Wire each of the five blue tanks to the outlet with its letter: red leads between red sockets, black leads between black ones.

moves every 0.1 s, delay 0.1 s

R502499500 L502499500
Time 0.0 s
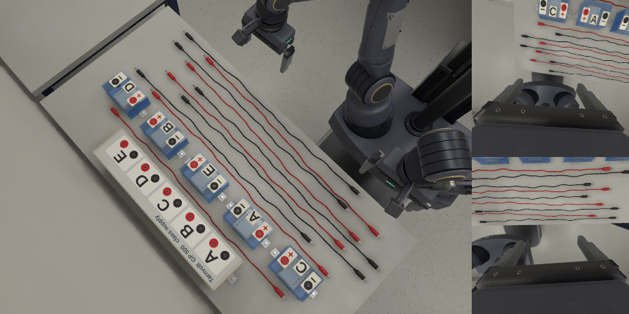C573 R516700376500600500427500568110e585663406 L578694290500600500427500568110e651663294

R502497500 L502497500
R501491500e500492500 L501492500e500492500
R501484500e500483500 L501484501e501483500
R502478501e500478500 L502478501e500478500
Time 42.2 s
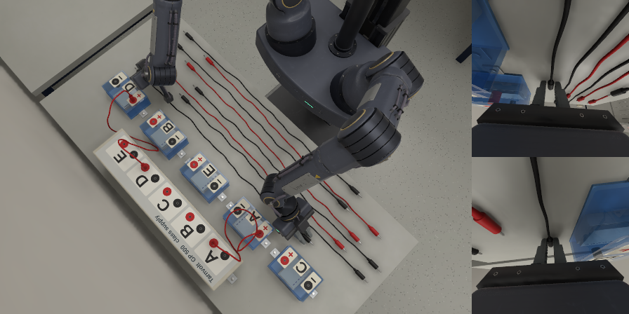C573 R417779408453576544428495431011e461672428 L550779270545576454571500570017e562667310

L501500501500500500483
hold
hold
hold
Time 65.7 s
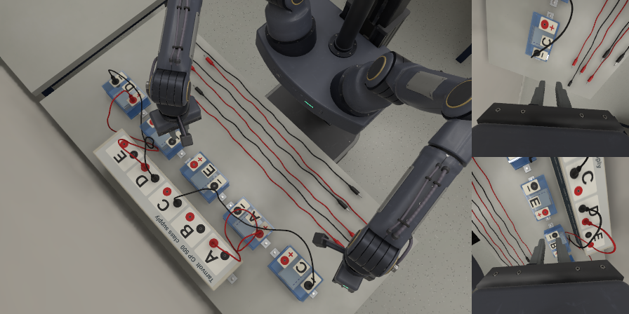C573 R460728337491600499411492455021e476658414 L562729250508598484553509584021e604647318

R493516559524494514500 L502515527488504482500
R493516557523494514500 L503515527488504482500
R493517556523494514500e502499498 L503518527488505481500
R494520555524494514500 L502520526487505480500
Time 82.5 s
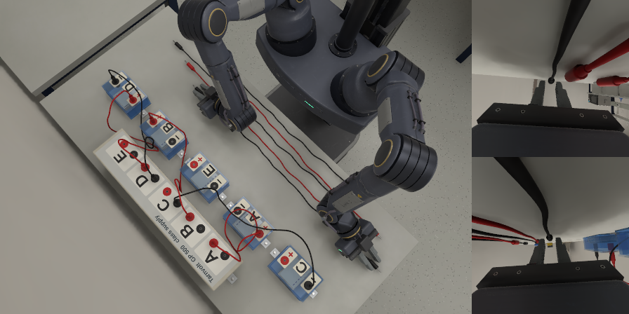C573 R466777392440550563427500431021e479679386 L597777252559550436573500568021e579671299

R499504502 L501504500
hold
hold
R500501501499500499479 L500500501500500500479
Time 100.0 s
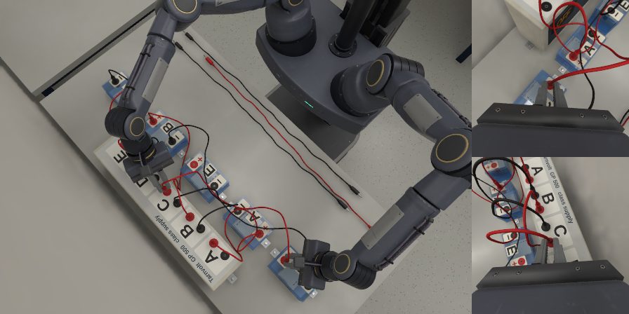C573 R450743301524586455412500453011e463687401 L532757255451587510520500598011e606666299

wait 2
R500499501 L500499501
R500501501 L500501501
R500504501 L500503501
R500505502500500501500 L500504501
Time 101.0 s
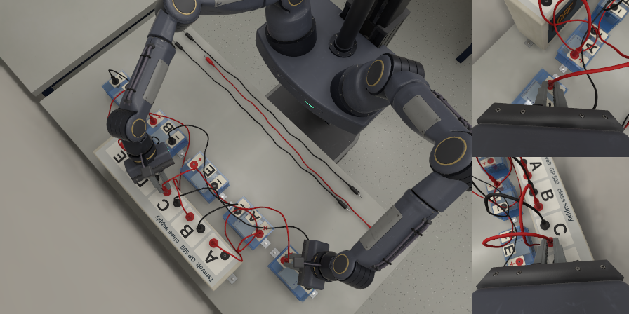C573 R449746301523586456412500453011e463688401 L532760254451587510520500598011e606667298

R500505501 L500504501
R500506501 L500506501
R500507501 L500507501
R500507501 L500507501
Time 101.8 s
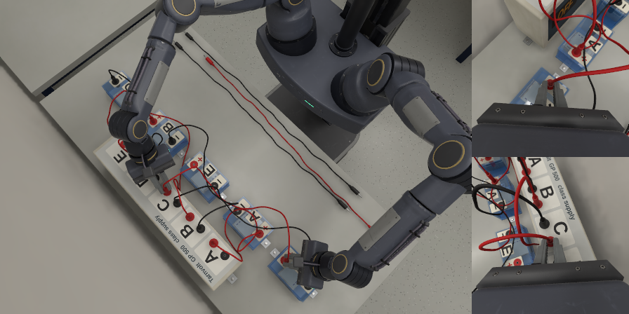C573 R449749301524586455412499453011e462690401 L532763255451586510520500598011e605669297

R500499500 L500500500
R500499500501500500500
L500500501
hold
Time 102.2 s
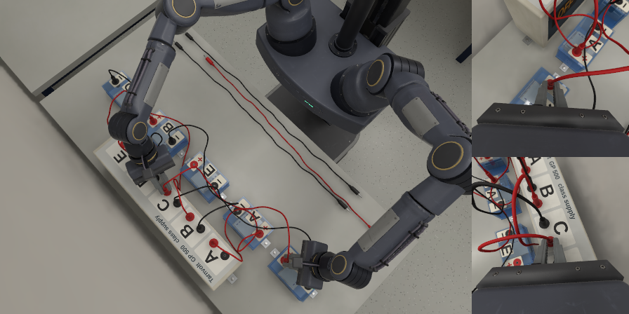C573 R449750301524586456412500453011e463690400 L532764255451587511521499598011e605669297

R500499501
hold
R500502501 L500502501
R501511502501500501500 L500508501499500499500
R501518502503500501500 L501513501499500497500
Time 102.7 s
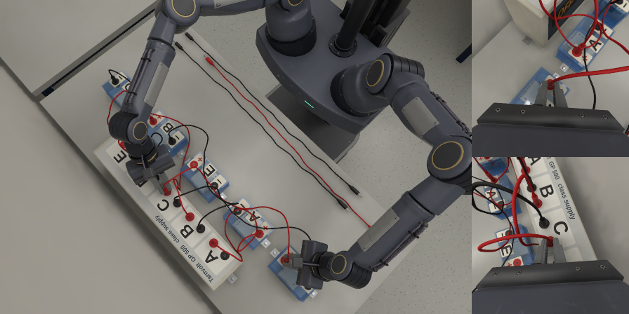C573 R449750301524586455412500453011e462690401 L532764255451587510520500598011e605669297

R501519502 L501514501
hold
R501518502503499501500
hold
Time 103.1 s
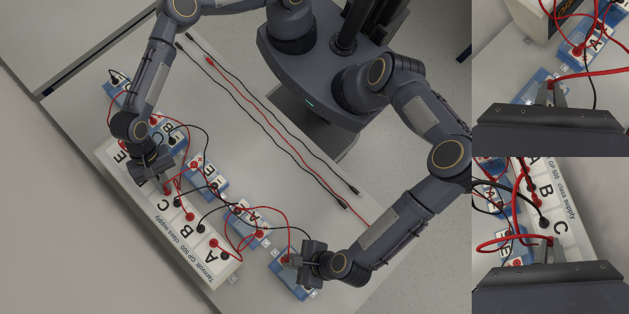C573 R449750301523586455412499453011e462690400 L532764255451587509520501598011e605669296

hold
R500509501503499500500 L500508501501500499500
R500502501502499500510 L500503501501500500510
R500500501501500500500 L500502501
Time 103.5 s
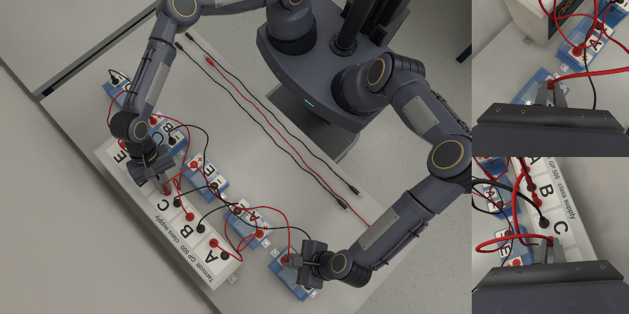C573 R449750301524586455412499453011e462690400 L532764255451586510520500598011e605670296

hold
hold
hold
R502499501
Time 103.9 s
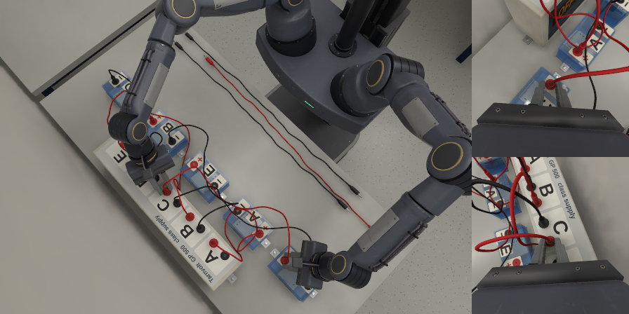C573 R449751301524586456412500453021e463690400 L532765254451587510520500598021e605670296

R502497501 L501498501
R501491501 L504495501
R500483502 L507491500
R501471503 L513483499
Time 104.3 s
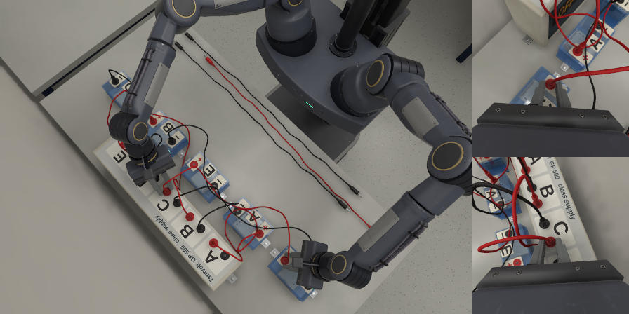C573 R450749301524587456412500453021e463689400 L533764254451587510520500598021e606669297

R504462505 L518477498
R511463513 L521471498499501499500
R516469523502500501500 L521466501498502497500
R515478537506499505500 L520463508496503492500
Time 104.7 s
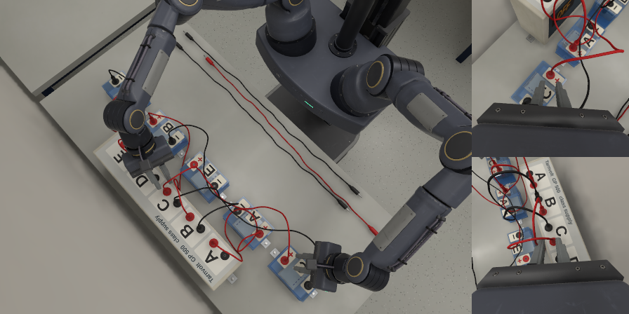C573 R452735303524587456412500453021e465681404 L540754253451587510521500598021e610663301

R512485549511498508500 L518463516492505486500
R507491555514497510500e509471526 L515465523489506480500
R503494557517497511500e511473523 L513466526488507477500
R500496559518497512500e514474521 L513469527488508477500
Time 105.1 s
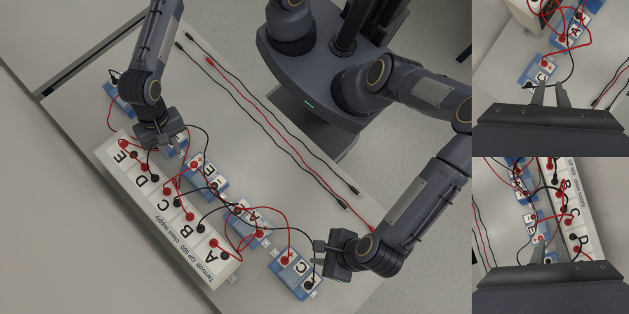C573 R457727323514594469413497450021e468665417 L548738259470595502528506596021e610650314

R500498560518497513500e516475520 L514476528488507478500
R501503563519497514500e517478520 L514489529488507479500
R501509565520497514500e516480518 L514501530489507480500
R500513566521497514500 L514510531490506480500
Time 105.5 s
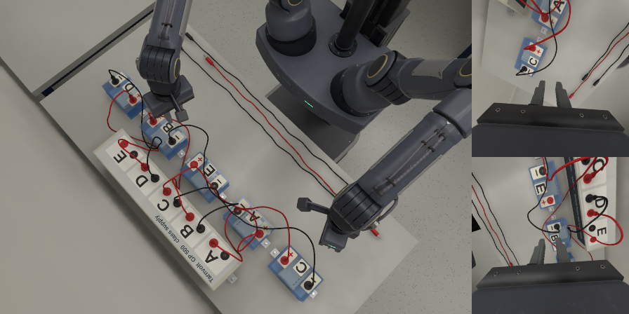C573 R457727349496600496416494445021e475654427 L554728271502599486541512590021e608641327

R500514565521496514500 L513512530490506481500
R500514565521496515500 L513514530490506481500
R500513565521497515500 L513514531490506481500
R501515562520497514500 L512515530490506481500
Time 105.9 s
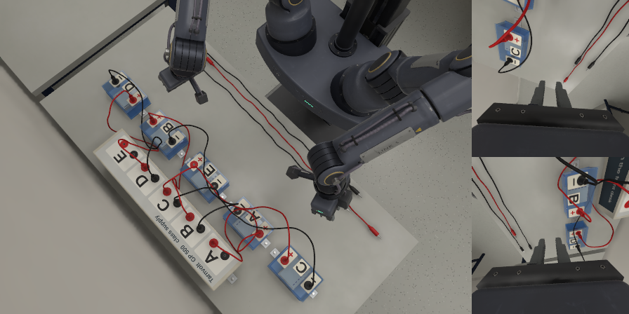C573 R457733378473593526421494439021e482647434 L560734284529591469553512584021e604639329

R501518561520497514500 L512518529490507481500
R501522560520497515500 L512523528489507480500
R501524556520497514500e486512483 L512525526489506480500
R500527551518497513500 L510527524490506481500
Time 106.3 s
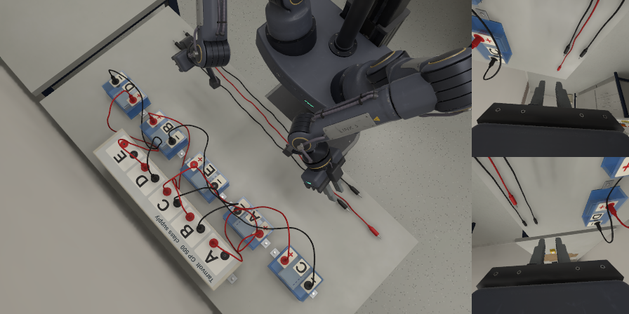C573 R458741405453573549425496434021e484645433 L565742297549572451565507576021e589642325

R500529544515498511500 L509528520491505484500
R500532531511498507500 L508532512494504489500
R499534516505499503500 L506534504497502495500e463534488
R498535509502500501500 L506536500
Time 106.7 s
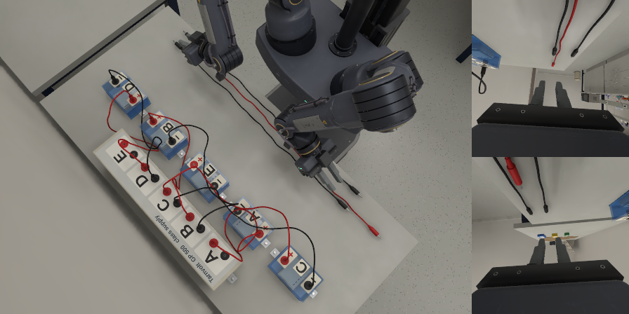C573 R457754424441552562428500431021e474656422 L568755305560551438572501570021e563655321

R498534505 L505535498
R498526503 L503526498
R499518502 L502518499
R500508501 L502508500
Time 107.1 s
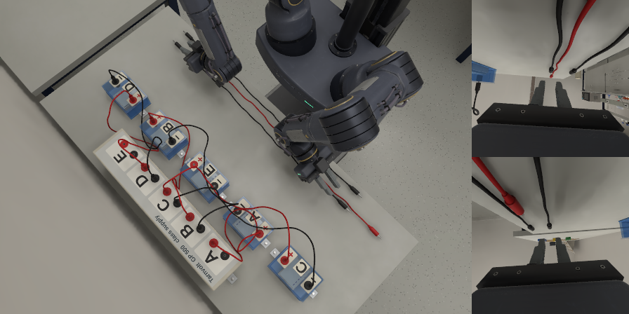C573 R456769426440550563428500431021e467669413 L570769304560550437572500569021e552668317

hold
hold
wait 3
R502499500 L501500500
L501500499
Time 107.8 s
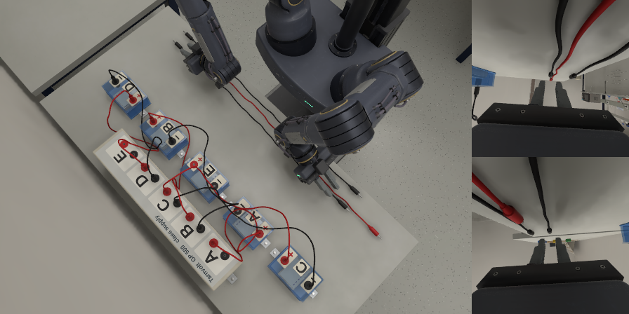C573 R455771426440550563428500431021e466671412 L570771304560550437572500569021e551670316

hold
R501500500
hold
hold
R495502506 L507502495500500500496
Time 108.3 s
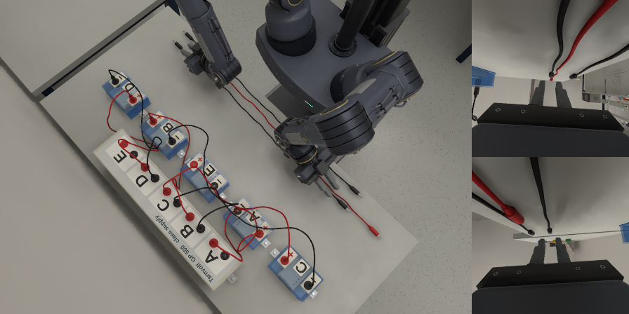C573 R456771426440550563428500431021e466671412 L570771304560550438572500569021e552670316

R489504513 L513505488
R486506517e492505513 L517506483500501500500
R485507517500500501500e491506513 L518506483
R488509514 L514508487
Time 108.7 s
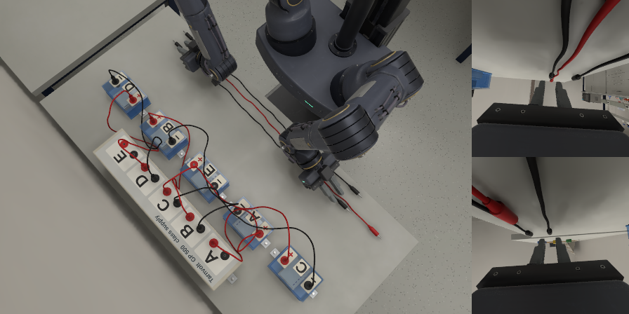C573 R452773431440550563428500431021e464672415 L575773299560550437572500569021e554670313

R493509509 L509510491
R497506505 L503507493
R499504502 L498503495
R500504501 L497504497
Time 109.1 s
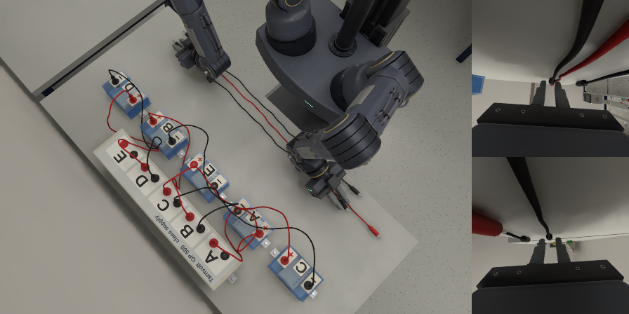C573 R448776435440550563428500431021e461675418 L579777294560550437573500569017e555673310

R500505501 L499505499
L500503500
R501501500
hold
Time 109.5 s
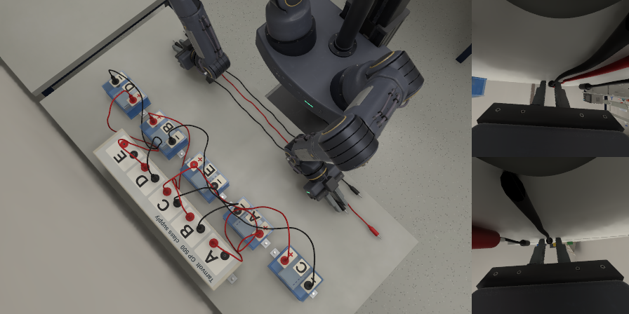C573 R447778435440550563428500431021e461676417 L578778293560550437573500569017e554675310

R501500500500500500479 L500502500501500500483
hold
hold
hold
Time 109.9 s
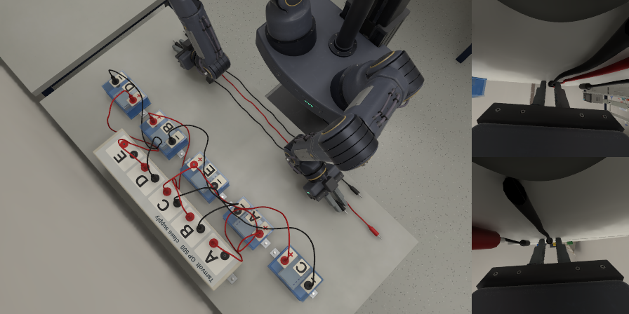C573 R447778435440549563428500431021e461677417 L578778293560549437573500569012e554675310

hold
hold
hold
hold
R502495500 L502496502
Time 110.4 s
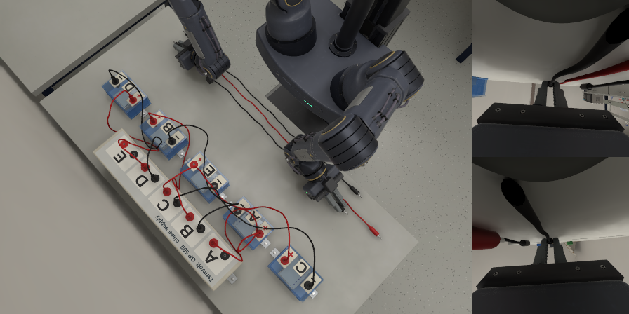C573 R447778435440549563428500431011e461677417 L578778293560549437573500569012e554675310

R502488499 L501490503501500501500
R502478496499500499500 L497479502500500502500
R500470492497501498500 L492470500501499503500
R494464485494501496500 L485464497502496506500
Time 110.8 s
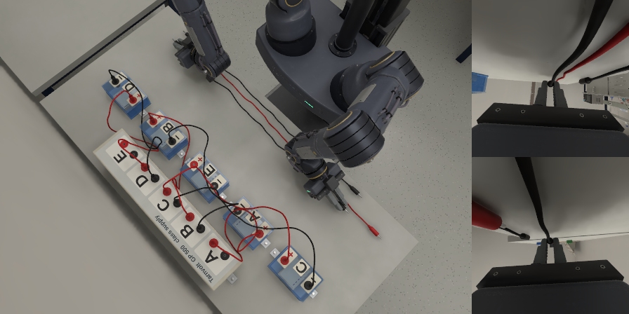C573 R448773434440550562428500431011e463671419 L577774293559551437573500569012e557670311

R489462477491502494500 L477462492503494511500
R484462470488502491500 L468462488505493515500
R481461465485502489500 L463461486506492517500e542472510
R479461463484502489500 L462461485506491518500
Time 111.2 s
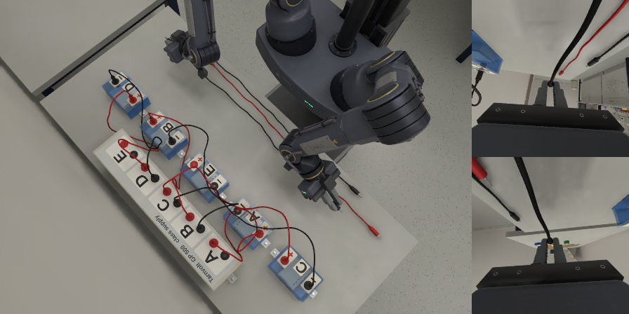C573 R443757425447564556426498433011e475653432 L567758290555563445566507574012e573653317

R479460462484503489500 L461460484506491519500
R479460463485503489500e508494517 L461461484506491519500
R480461463485502489500 L461462485506491518500
R480462461484502489500 L459462486506491518500
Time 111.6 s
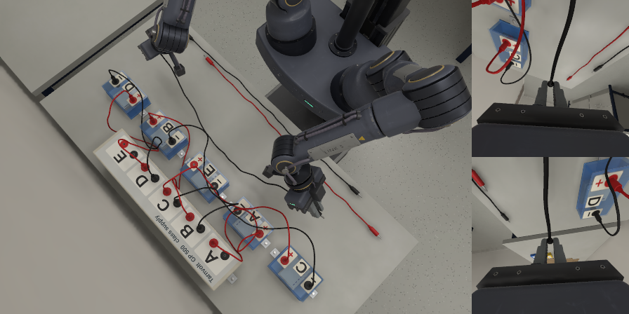C573 R434740408462583541422495437011e482646442 L550741284541581459552516584011e586645321

R481466459484502489500 L459466489506492518500
R481473454484502489500 L457473494506492518500
R482481449484502489500 L454481498506491518500
R482487444483503488500 L451487501506491518500
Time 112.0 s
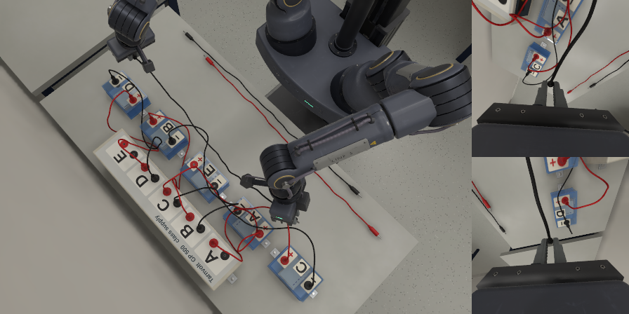C573 R425725389479596520419494441011e479649441 L531726279522593472535520591011e588645321

R482490441482503488500 L450491504506492517500
R484491441482503488500 L449493507506492517500
R487493444483503489500 L452495509506491518500
R496498449484503489500 L457502517506491519500
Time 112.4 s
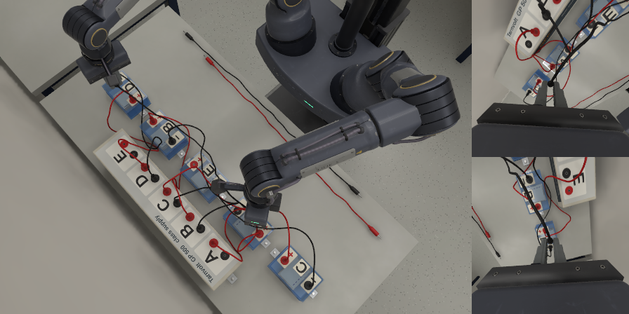C573 R417721364498600495416496446011e468661428 L508721280500598482518518597011e581649318

R506504455485503490500 L464510526506491519500
R513510458485503491500 L470520537506491520500
R515514461486502491500 L475527543506491520500
R515517464488502491500 L479531543507491519500
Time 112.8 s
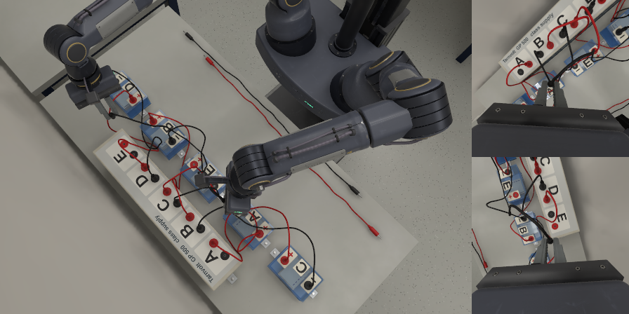C573 R418722343513595472413497450011e463672418 L491726290474596489500511599011e580650318

R513519470490502493500e491520496 L483532537506492516500e497502498
R511520480492501495500 L490535527504495511500e491506497
R507521489495501497500 L495537517502498507500e486508497
R503520496 L499534507501499503500e484509496
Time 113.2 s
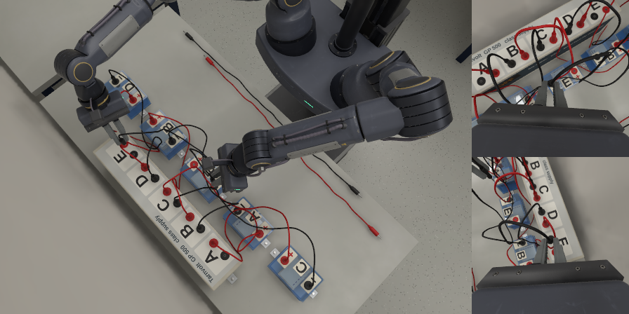C573 R424731329523588458412500452011e459680416 L483740306453588492486501599011e579650318

R503520499 L501532502
R501519501 L502526501
R501516501 L502518501
R501511501 L501512500
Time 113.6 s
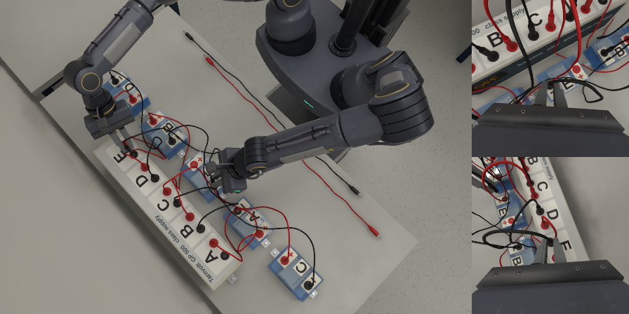C573 R424740328523587456412500453011e457684417 L482754308451587493486500599011e572654317

R502507501 L501507500
R501503501 L501503501
hold
hold
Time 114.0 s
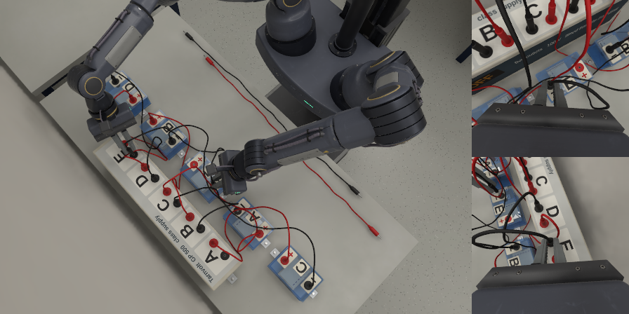C573 R424744328523587456412500453011e457685417 L482758308451587493486500599011e570655316

hold
R501493500 L501499500
R501487500
R501477501
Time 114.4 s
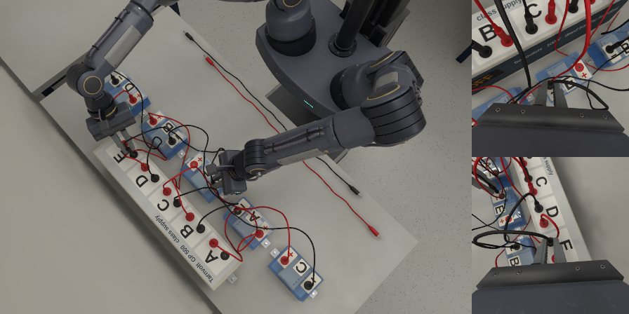C573 R424742328523587456412500453011e457685417 L482758308451587493486500599011e570655317

R501471503
R497470509
R493476515
R490486521
